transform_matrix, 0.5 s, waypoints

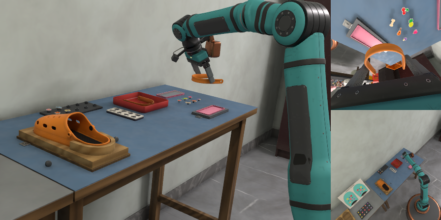R 729 -277 141, -17 -48 -86, 94 -34 0, 100. Base. Camera -261 946 442, 67 -69 -28, -69 -72 9
matrix: 0.294 0.940 -0.174 0.729 0.808 -0.341 -0.480 -0.277 -0.511 0.001 -0.860 0.141; gripper: 0.100
base: 0.000 0.000 0.000

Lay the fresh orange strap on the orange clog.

matrix: -0.207 0.971 0.120 0.667 0.840 0.239 -0.487 -0.082 -0.502 0.000 -0.865 0.140; gripper: 0.094
